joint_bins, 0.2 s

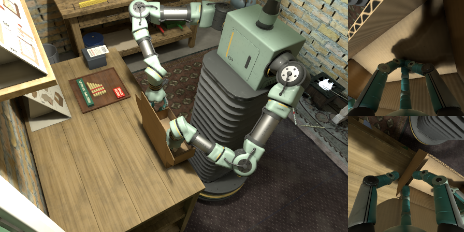R joints 92 33 -117 116 101 -77 19, 416 -139 895, 0 1 -100, 4 100 1, 35, tips 0 -26 146, 23 12 146, -21 12 146. L joints 40 22 -58 102 90 -110 5, 432 38 817, 0 -27 -96, 4 96 -27, 0, tips 0 3 145, 6 -5 146, -5 -5 147. Torso joints 423. Base. Camera 791 547 1860, -36 -49 -79, -86 51 7

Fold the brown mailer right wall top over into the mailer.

136 129 129 132 136 125 130 49 128 132 128 125 125 127 132 125 127 128 128 128 128 128 128 128 59 128 128 128 128 128 128 128 128 128 128 128 128 128
